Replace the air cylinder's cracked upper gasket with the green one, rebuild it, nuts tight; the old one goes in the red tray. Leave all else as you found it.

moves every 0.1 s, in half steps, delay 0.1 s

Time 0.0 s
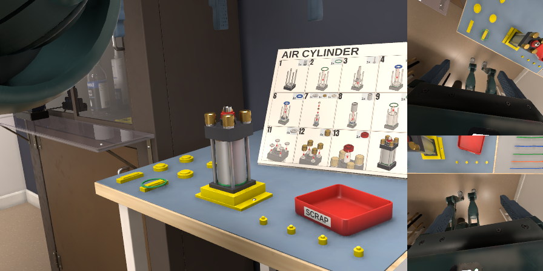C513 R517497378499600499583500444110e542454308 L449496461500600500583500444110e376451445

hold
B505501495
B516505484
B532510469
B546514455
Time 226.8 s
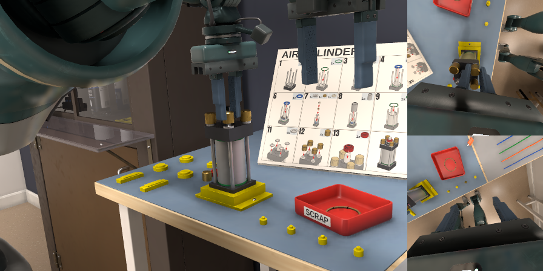C513 R538517381500600500548500412078e548462306 L508537437500600500413499451021e446462476

hold
hold
L502502501500544500500
L500502500500588500500
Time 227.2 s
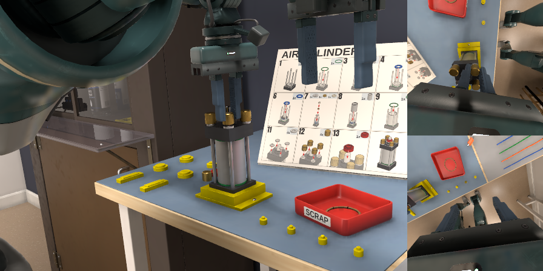C513 R538517381500600500548500412078e548462306 L508537437500600500409500459021e446463476

L500502500500608500500
L502502501500610500500
L502502501500612500500
L502502501500612500500
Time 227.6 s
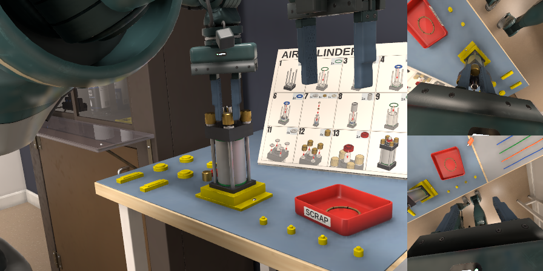C513 R538517381500600500548500412078e548462306 L508537437499600500406500533021e446466477

L502502501500610500500
L502502501500610500500
L502502501500610500500e498510504
L502502501500612500500
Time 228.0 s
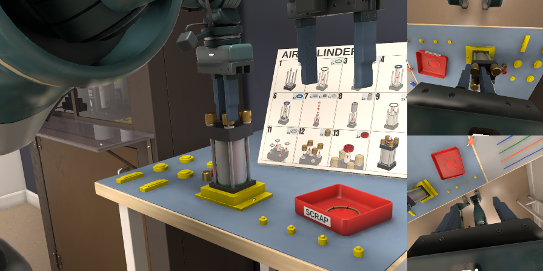C513 R538517381500600500548500412078e548462306 L508537437500600500458500591021e446469478

L503502499500612500500
L503502499500610500500
L503502499500610500500
L503502499500610500500
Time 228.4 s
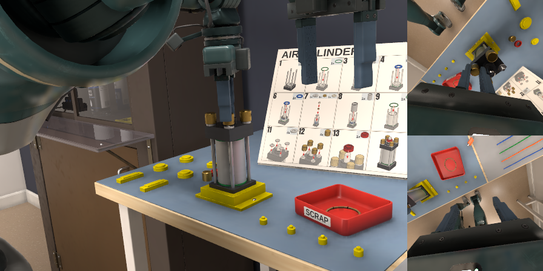C513 R538517381500600500548500412078e548462306 L508537437500600500534500594021e446472479

L503502499500612500500e503504499
L503502499499612502500
L502502496499612502500
L502502496499610502500
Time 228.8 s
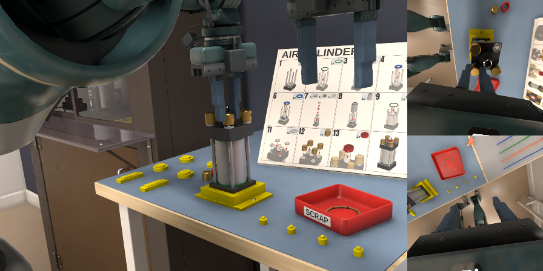C513 R538517381500600500548500412078e548462306 L508537438500600501591500541021e446473479

L502502496497610501500
L502502496499610502500
L499502497500612500500
L500500496499612502500
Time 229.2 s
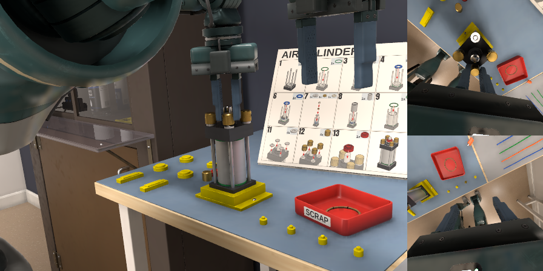C513 R538517381500600500548500412078e548462306 L508537438500600501594500465021e446475479

L500500496499612502500
L499500497499612502500
L499500497499610502500e500500500
L499500497499610502500
